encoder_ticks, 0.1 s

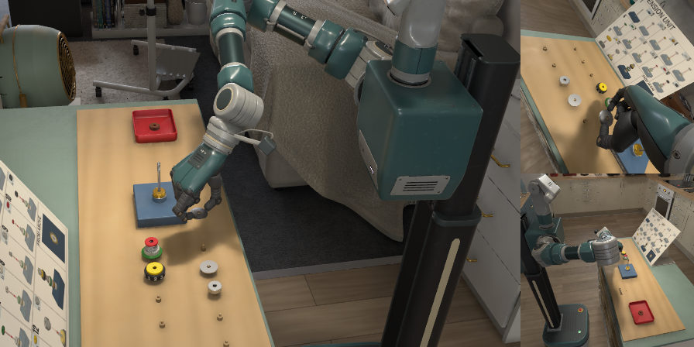R joints 112 29 -111 125 -117 55 -106, 440 64 85, 0 0 -100, 82 58 0, 16, tips 17 24 107, 18 67 108, 6 44 68, -10 40 60, -21 40 55. Torso joints 635. Base. Camera 504 1054 894, -14 -80 -58, -99 13 7
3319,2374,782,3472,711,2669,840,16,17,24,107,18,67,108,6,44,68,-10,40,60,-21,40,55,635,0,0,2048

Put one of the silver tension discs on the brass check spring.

3373,2444,795,3451,828,2651,710,2,17,31,104,19,58,104,6,44,65,-10,41,57,-21,41,53,635,0,0,2048
